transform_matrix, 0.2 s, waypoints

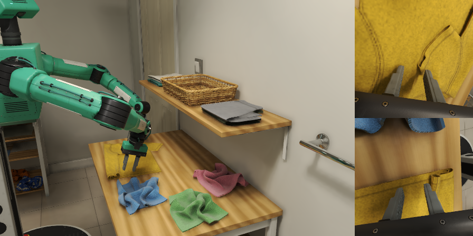R 472 -186 38, -32 0 -95, -95 1 32, 36. L 552 131 34, -33 0 -95, -95 0 33, 36. Base. Camera 257 -1474 679, 32 90 -30, 94 -34 -2
right matrix: -0.012 -0.949 -0.316 0.472 -1.000 0.012 0.002 -0.186 0.002 0.316 -0.949 0.038; gripper: 0.036
left matrix: 0.000 -0.945 -0.326 0.552 -1.000 -0.001 0.002 0.131 -0.003 0.326 -0.945 0.034; gripper: 0.036
base: 0.000 0.000 0.000

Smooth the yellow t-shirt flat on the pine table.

right matrix: -0.012 -0.978 -0.207 0.493 -1.000 0.012 -0.001 -0.187 0.004 0.207 -0.978 0.044
left matrix: 0.000 -0.978 -0.210 0.570 -1.000 0.000 -0.001 0.131 0.001 0.210 -0.978 0.040
